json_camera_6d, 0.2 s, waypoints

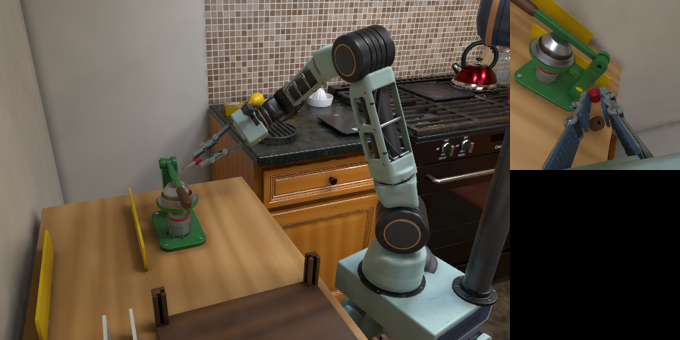R -140 -35 1125, -83 56 -2, -56 -82 10, 18. Base. Camera 618, 1 -90 -43
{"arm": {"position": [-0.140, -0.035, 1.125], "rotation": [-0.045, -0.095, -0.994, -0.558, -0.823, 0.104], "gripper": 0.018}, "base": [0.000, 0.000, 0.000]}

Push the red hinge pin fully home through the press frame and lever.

{"arm": {"position": [-0.138, -0.035, 1.117], "rotation": [-0.080, -0.222, -0.972, -0.471, -0.851, 0.233], "gripper": 0.000}, "base": [0.000, 0.000, 0.000]}
